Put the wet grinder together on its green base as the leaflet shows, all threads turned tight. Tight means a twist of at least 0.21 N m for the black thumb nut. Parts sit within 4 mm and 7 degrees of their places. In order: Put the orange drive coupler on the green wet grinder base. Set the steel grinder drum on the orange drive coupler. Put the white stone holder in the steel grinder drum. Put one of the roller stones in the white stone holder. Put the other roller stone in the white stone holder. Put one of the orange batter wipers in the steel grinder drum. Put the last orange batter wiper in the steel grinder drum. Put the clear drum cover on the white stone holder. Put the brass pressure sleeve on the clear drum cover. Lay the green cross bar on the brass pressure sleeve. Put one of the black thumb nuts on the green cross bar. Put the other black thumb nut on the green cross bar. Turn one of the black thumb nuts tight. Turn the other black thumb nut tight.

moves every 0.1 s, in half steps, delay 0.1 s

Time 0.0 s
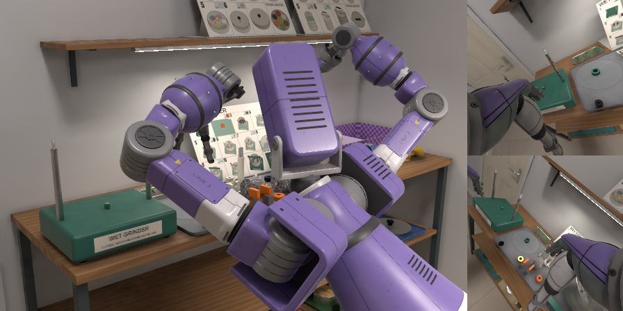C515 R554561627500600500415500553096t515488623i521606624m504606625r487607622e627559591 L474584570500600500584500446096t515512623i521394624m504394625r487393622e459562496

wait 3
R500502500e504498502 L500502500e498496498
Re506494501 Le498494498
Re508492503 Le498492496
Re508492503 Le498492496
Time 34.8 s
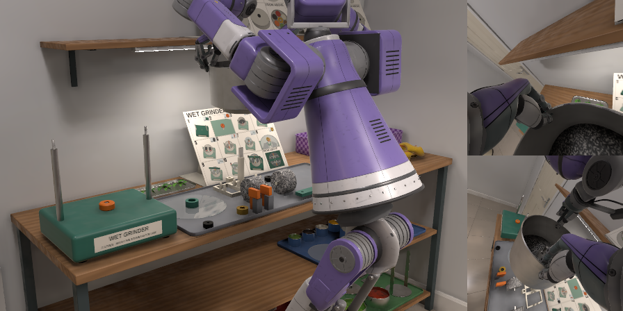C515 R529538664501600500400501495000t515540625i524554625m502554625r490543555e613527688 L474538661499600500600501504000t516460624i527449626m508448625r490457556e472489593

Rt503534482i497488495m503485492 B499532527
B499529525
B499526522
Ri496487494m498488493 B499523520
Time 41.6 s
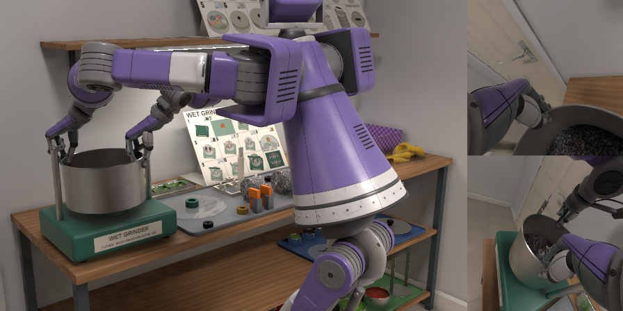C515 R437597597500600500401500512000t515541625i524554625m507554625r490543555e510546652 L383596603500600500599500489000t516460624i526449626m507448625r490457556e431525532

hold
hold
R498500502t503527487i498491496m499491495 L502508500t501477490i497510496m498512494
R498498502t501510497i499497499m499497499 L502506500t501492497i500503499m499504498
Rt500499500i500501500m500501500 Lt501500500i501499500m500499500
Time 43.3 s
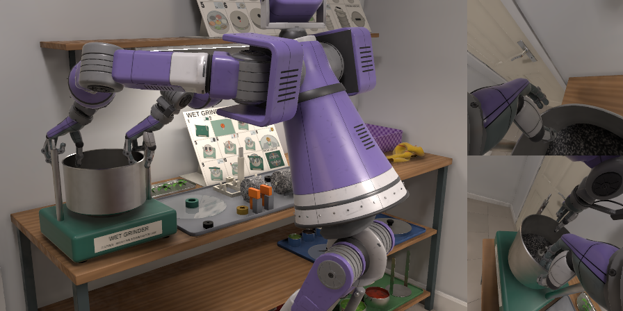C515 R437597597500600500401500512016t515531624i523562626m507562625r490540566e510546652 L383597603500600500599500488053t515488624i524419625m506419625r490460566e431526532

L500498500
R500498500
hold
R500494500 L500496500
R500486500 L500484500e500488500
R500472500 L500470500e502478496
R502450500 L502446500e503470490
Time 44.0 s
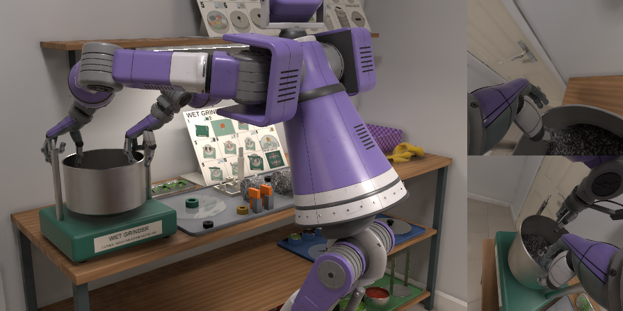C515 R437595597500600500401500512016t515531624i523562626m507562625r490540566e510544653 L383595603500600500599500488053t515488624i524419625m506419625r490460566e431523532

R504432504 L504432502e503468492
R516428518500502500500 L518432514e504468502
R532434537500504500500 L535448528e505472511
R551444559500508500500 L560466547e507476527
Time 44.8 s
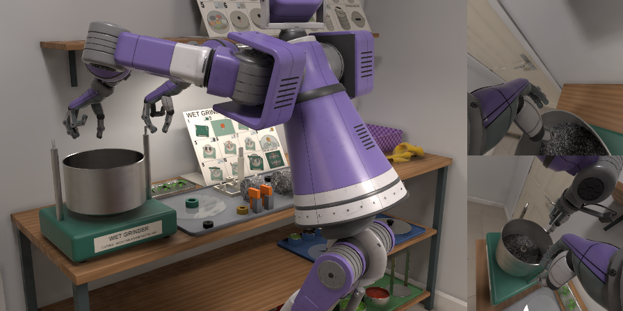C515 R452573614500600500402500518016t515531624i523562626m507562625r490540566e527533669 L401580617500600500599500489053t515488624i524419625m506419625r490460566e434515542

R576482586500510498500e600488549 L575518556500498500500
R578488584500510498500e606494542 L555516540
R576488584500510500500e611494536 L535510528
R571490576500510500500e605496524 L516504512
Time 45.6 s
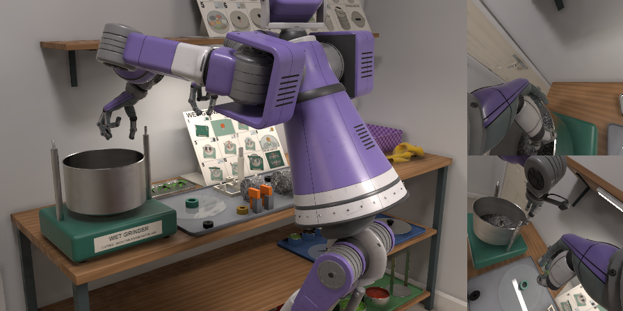C515 R480568644500600500405500530016t515531624i523562626m507562625r490540566e565531680 L416584628500600500600500490053t515488624i524419625m506419625r490460566e437516552

R505500506
hold
hold
hold
hold
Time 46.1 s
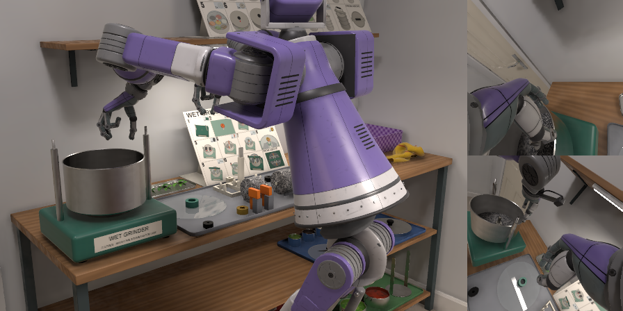C515 R481568645500600500405500531016t515531624i523562626m507562625r490540566e566531680 L416584628500600500599500490053t515488624i524419625m506419625r490460566e437516552

L502500502
hold
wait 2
B500499497
B500495487
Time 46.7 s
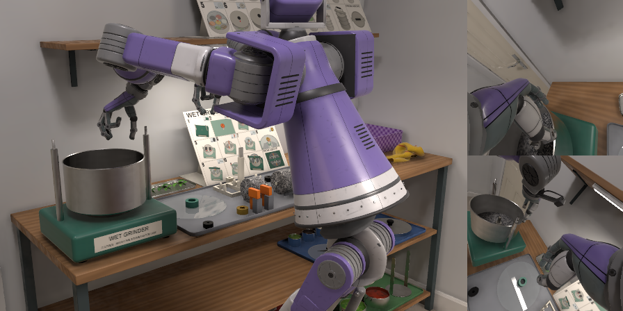C515 R481568645500600500405500531016t515531624i523562626m507562625r490540566e566531680 L416584629500600500599500490053t515488624i524419625m506419625r490460566e437516553

B500489472
B500482457
B500477444
B499473433
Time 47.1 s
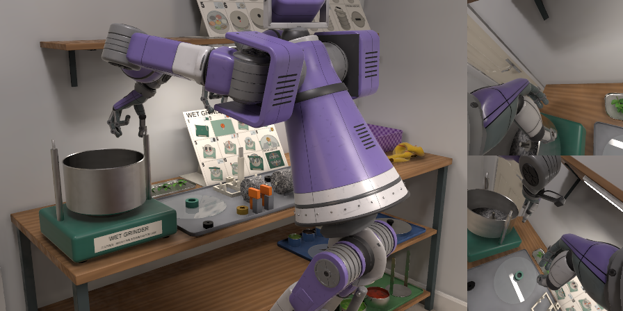C515 R495568657500600500409500541016t515531624i523562626m507562625r490540566e583531682 L429584648500600501598500479053t515488624i524419625m506419625r490460566e441516570

B499470426
R502500500 B499469424
B499470424
B499471426
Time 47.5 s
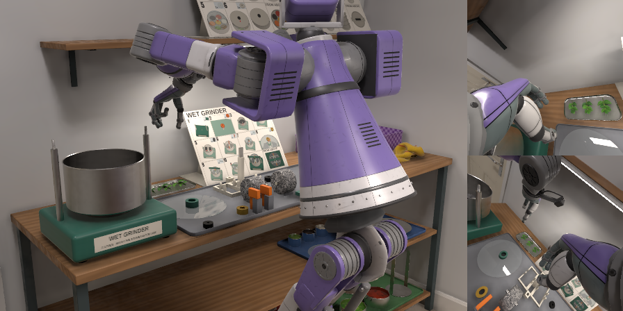C515 R522568673500600500418500558016t515531624i523562626m507562625r490540566e618531681 L456584677500600500592500461053t515488624i524419625m506419625r490460566e455516602

B499473433
B499476440
B500482454
B500488468
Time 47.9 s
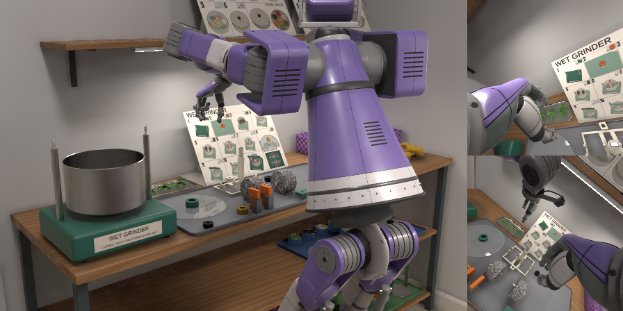C515 R554568685500600500431500573016t515531624i523562626m507562625r490540566e645531675 L490584701500600500582500443053t515488624i524419625m506419625r490460566e471516625

B500494483
hold
hold
hold
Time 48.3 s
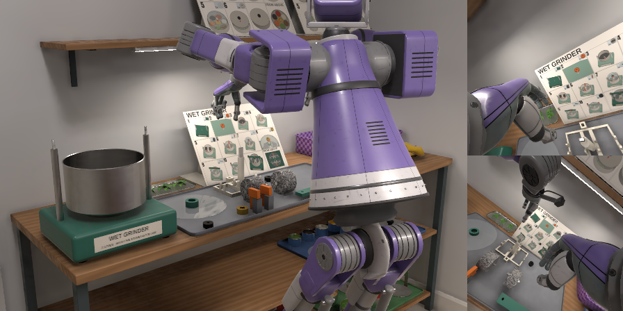C515 R558568686500600500434500575016t515531624i523562626m507562625r490540566e649531673 L494584704500600500581500441053t515488624i524419625m506419625r490460566e474516628

hold
hold
R515502506 L508510499
R534502514 L516524500
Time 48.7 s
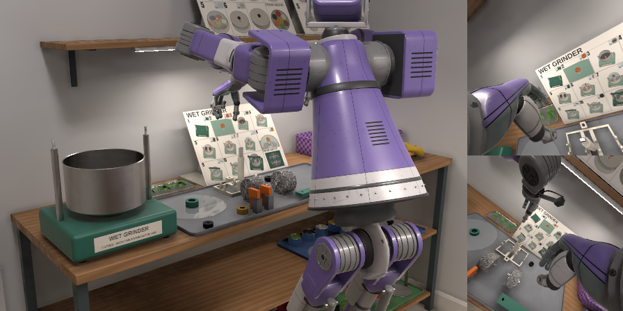C515 R559568686500600500434500575016t515531624i523562626m507562625r490540566e650531673 L495584704500600501581500441053t515488624i524419625m506419625r490460566e474516628

R567506524500504500500 L532546500
R592508532500506500500 L544562501
R609512536500508500500 L550572498
R615514533500508500500 L546568499e531534525
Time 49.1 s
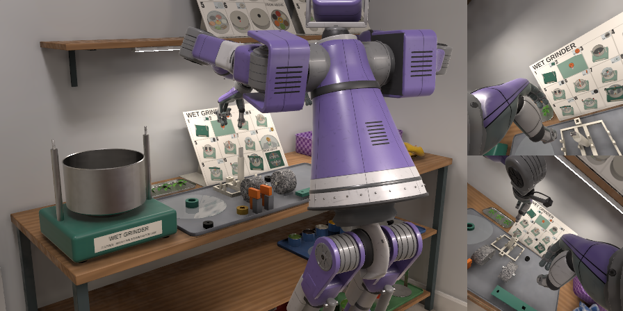C515 R573569691500600500436500577016t515531624i523562626m507562625r490540566e665532661 L501594704500600500581500441053t515488624i524419625m506419625r490460566e478523633

R616514527500508500500 L532550498
R617514523500510500500 L520532500
R617516521500510500500 L510514499
R617518519500510500500
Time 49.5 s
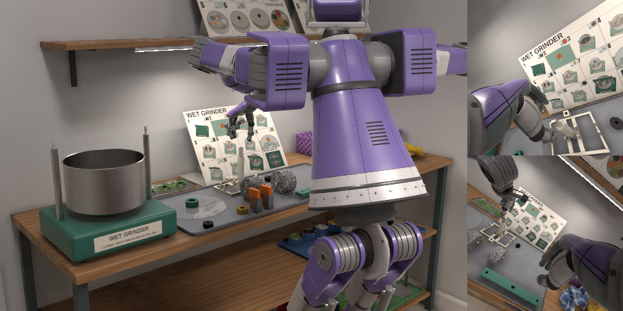C515 R596572697500600500441500580016t515531624i523562626m507562625r490540566e680530642 L507603704500600500581500441053t515488624i524419625m506419625r490460566e482527636

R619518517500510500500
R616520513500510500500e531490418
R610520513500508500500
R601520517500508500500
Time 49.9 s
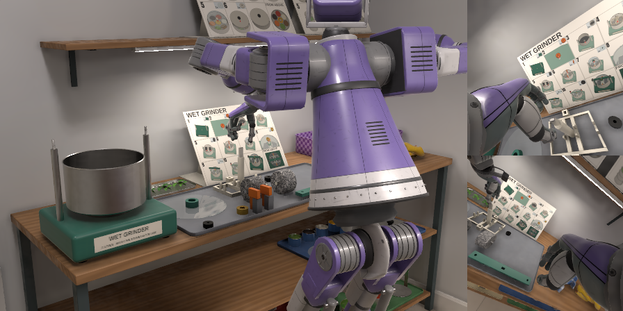C515 R623577700499600500447500585016t515531624i523562626m507562625r490540566e687527625 L508603704500600501581500441053t515488624i524419625m506419625r490460566e482527635

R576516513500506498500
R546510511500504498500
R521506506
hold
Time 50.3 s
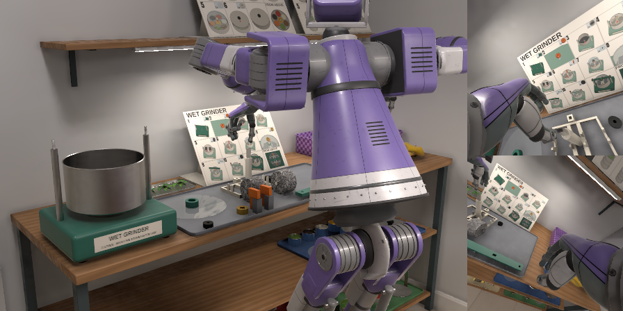C515 R634579703500600500449500586016t515531624i523562626m507562625r490540566e688526620 L508603704500600501581500441053t515488624i524419625m506419625r490460566e482527635

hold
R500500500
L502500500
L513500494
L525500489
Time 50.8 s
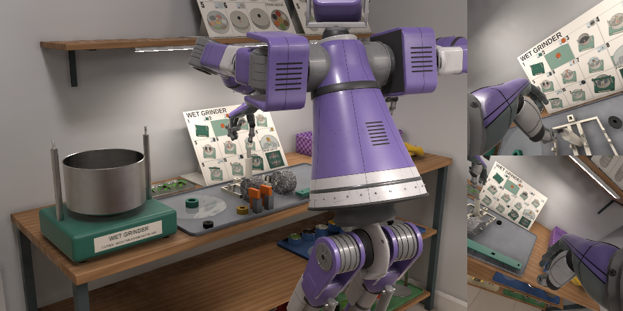C515 R634579703500600500449500586016t515531624i523562626m507562625r490540566e688526620 L508603704500600501581500441053t515488624i524419625m506419625r490460566e482527636

L531500486
L529502489
L517502494
hold
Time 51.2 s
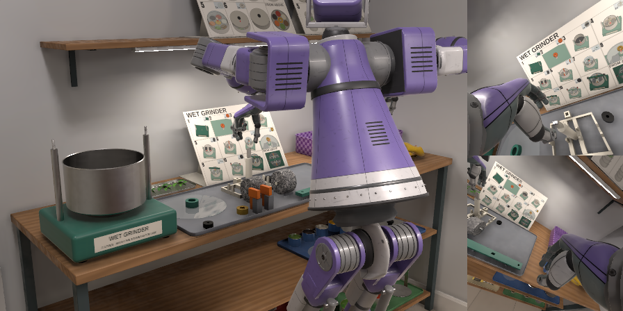C515 R634579703500600500449500586016t515531624i523562626m507562625r490540566e688526620 L514603701500600501581501441053t515488624i524419625m506419625r490460566e484527637

L500500500
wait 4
L498500498
hold
hold
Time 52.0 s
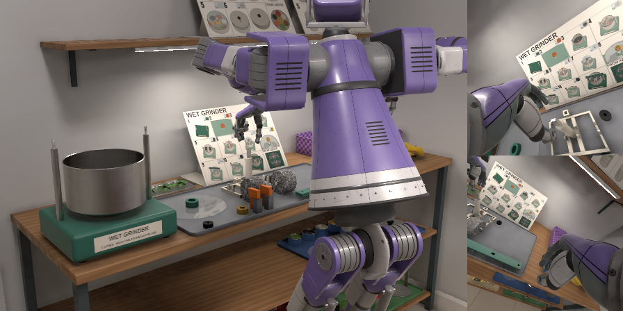C515 R634579703500600500449500586016t515531624i523562626m507562625r490540566e688526620 L514603701500600501581500441053t515488624i524419625m506419625r490460566e484527637

hold
L500512502t500496500i500503500m500503500
L500530502t500494500i500505500m500505500
L502558500i500505500e513530507
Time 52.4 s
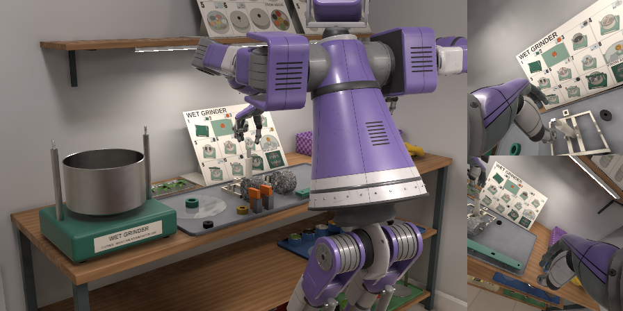C515 R634579703500600500449500586016t515531624i523562626m507562625r490540566e688526620 L514606701500600500581500441048t515485624i524421625m506422625r490460566e484529637

L502574500t500495500i500505500m500505500e517540508
L502574500t500496500i500505500m500505500e517542506
R500500500 L500564500500500500500t500496500i500505500m500505500
L500546500t500496500i500505500m500505500
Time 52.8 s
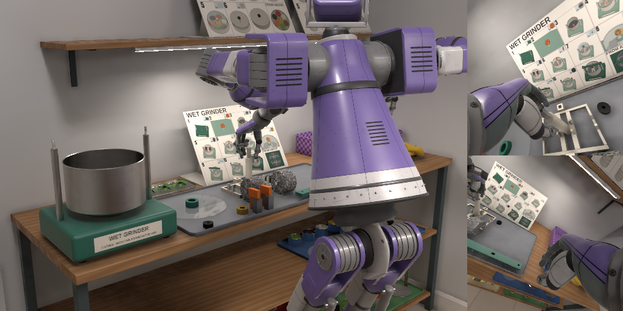C515 R634579703500600500449500586016t515531624i523562626m507562625r490540566e688526620 L514620701500600500581500441037t515480624i524428625m506428625r490460566e487537638

L500532500t500496500i500505500m500505500e504530498
L500516500t500496500i500505500m500505500
Lt500496500i500505500m500505500
Lt500496500i500506500m500505500
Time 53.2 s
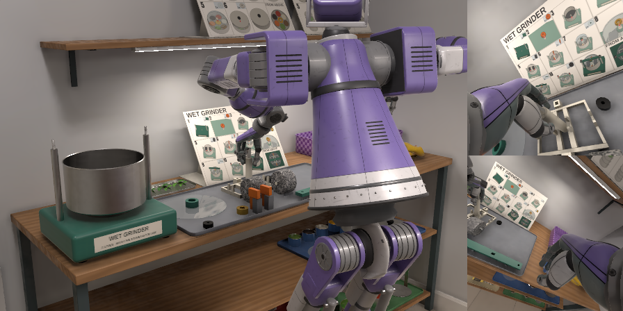C515 R634579703500600500449500586016t515531624i523562626m507562625r490540566e688526620 L514625701500600500581500441026t515475624i524434626m506434625r490460566e488541638

Lt500496500i500506500m500505500
Lt500495500i500506500m500505500
Lt500495500i500501500m500505500
Lt500499499i500502499m500501499
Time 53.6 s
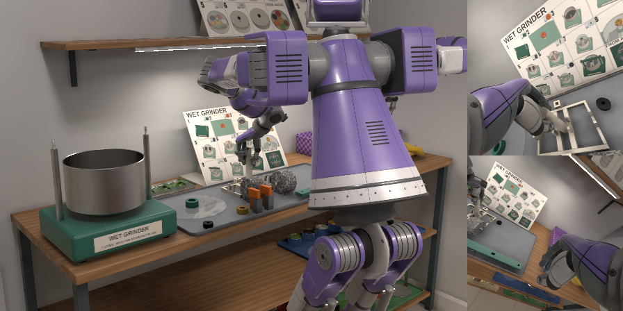C515 R634579703500600500449500586016t515531624i523562626m507562625r490540566e688526620 L514624701500600500581500441019t515472625i524438626m506438626r490460566e488541638

Lt501492498i499505498m500503498r500500499
L500498500t501488496i499508497m500505497r500500497
L500484500i499507498
L500466500t501488497m500506498r500500497
L498436500500502500500t501486497i498508498r500500497
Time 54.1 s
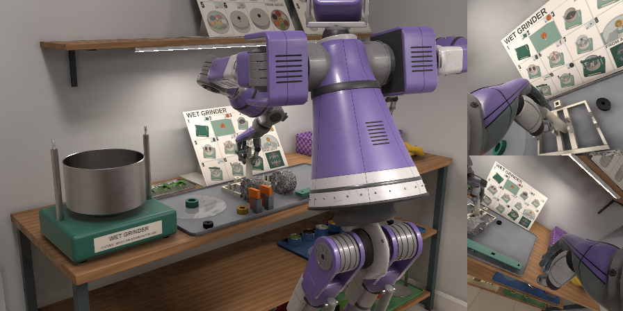C515 R634579703500600500449500586016t515531624i523562626m507562625r490540566e688526620 L514621701500600500581500441017t515471624i524439625m507439625r490460563e487539638

L496412496t501486496m499507497
L493392495500504500500t502484495i498509497m499508497r500500497e473430489
L493388491498506500500t502484495i498510497r500499497e472426485
L488386487498506500500e471428479
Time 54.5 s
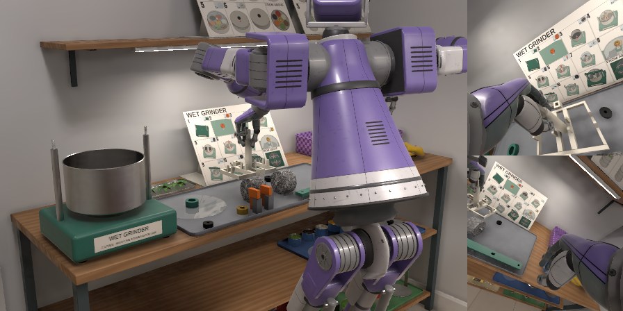C515 R634579703500600500449500586016t515531624i523562626m507562625r490540566e688526620 L512599700500600500579500438016t515470624i524439626m506439625r490459559e482527635

L484382484500504500500r500499497e469430471
L480384480500504500500e468434465
L477390476498504500500e467440461
L471390471498506500500r500499499e467438456
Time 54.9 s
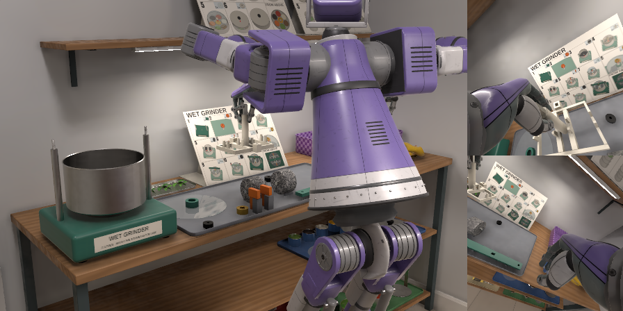C515 R634579703500600500449500586016t515531624i523562626m507562625r490540566e688526620 L508576696500600500577500436016t515470624i524439626m506439625r490458556e475514629

L466396466498506500500
L461396460500506500500
L457402455
L450410451500504500500
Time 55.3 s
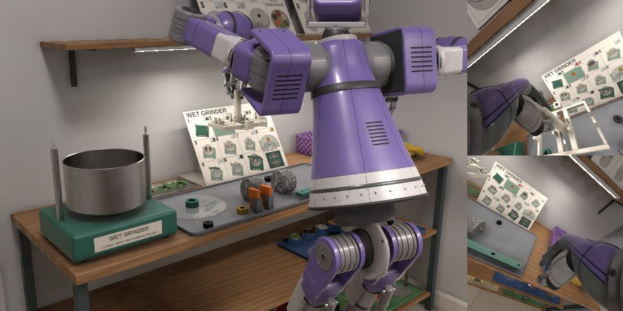C515 R634579703500600500449500586016t515531624i523562626m507562625r490540566e688526620 L500556687500600501574501433016t515470624i524439626m506439625r490457556e467504617

L446412448498504500500e459464424
L439418441498504500500e459474420
L438424437498504500500e458484416
L434438435498504500500e460494414
